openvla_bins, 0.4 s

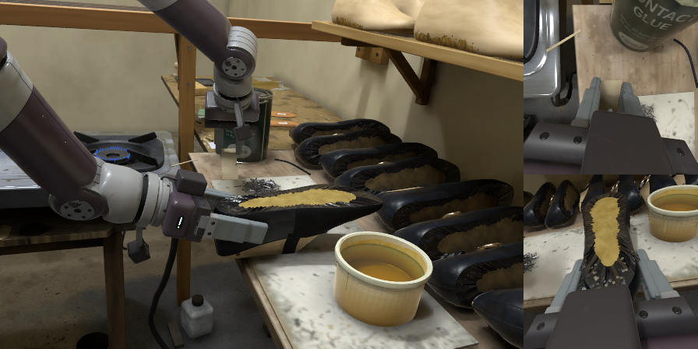R -19 62 637, 89 21 41, 31 39 -87, 68. L -65 -57 891, -11 60 79, 99 3 12, 29. Camera 878, 8 -92 -38

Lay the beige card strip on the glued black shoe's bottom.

128 128 128 128 128 128 174 133 111 109 126 141 134 64
